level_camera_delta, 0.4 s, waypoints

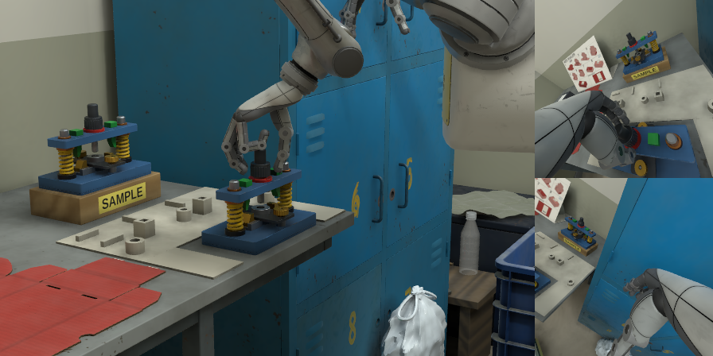R 209 153 1771, 7 99 -14, -84 14 52, 104, tips 9 -10 133, 25 112 135, 7 113 135, -11 113 131. L -15 346 1456, 0 100 0, 100 0 -2, 42, tips 14 -21 134, 26 -80 135, 7 -80 135, -11 -43 71. Camera 466, 0 25 97, 100 1 0

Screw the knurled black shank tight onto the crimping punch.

R500500501 L499499501500500500471t503487500i500513500m500512500r500500500
